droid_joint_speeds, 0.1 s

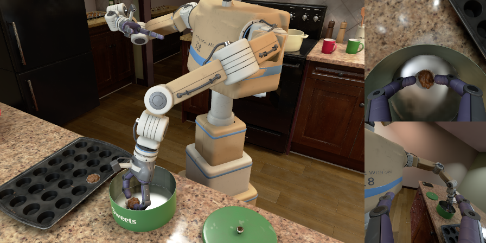R joints 58 41 -30 108 -61 46 140, 320 -80 361, -29 95 -7, 91 30 30, 126, tips 0 -74 146, 0 74 147. L joints 99 38 -128 67 -47 5 -136, 552 423 31, 33 6 -94, 16 -99 0, 33, tips 0 25 130, 0 -25 130. Torso joints 581. Camera 670 1000 616, -37 -79 -49, -91 42 0

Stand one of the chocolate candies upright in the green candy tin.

[0.00, 0.00, 0.00, 0.00, 0.00, 0.00, 0.00, 0.00, 0.000, 0.000, 0.000, 0.000, 0.000, 0.000, -0.07, -0.02, 0.00, -0.04, 0.06, -0.02, 0.00, 0.76, 0.000, 0.000, 0.000, 0.000, -0.015, 0.006, 0.000]
